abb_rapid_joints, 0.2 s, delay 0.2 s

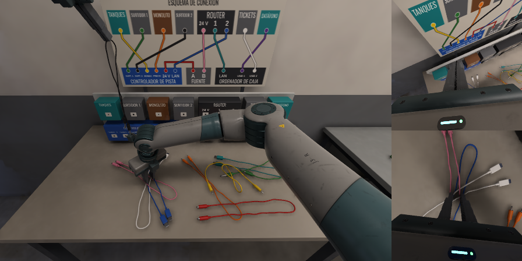R joints 89 -4 -103 85 79 -66 47, 581 197 21, 18 19 -97, 71 -70 0, 21. L joints 112 35 -64 66 81 -98 15, 772 301 523, 55 -16 -82, -28 -96 0, 2. Torso joints 647. Base. Head 0 36. Camera 140 1 589, 81 0 -59, 0 -100 0
T_ROB_R: MoveAbsJ [89.0,-3.8,-103.1,85.2,78.9,-66.2,47.1], vmax, fine, tool0;
T_ROB_R: g_MoveTo 21.3;
T_ROB_L: MoveAbsJ [111.5,35.5,-64.3,66.5,81.4,-97.8,14.7], vmax, fine, tool0;
T_ROB_L: g_MoveTo 2.3;
Set_torso [647.5];
Set_base [0.0,0.0,0.0];
Set_head [-0.1,36.0];

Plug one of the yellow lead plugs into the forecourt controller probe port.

T_ROB_R: MoveAbsJ [88.7,-3.9,-103.3,85.0,78.8,-66.2,47.0], vmax, fine, tool0;
T_ROB_R: g_MoveTo 21.1;
T_ROB_L: MoveAbsJ [111.5,35.4,-64.3,66.4,81.4,-97.8,14.6], vmax, fine, tool0;
T_ROB_L: g_MoveTo 0.4;
Set_base [0.0,-0.1,0.0];
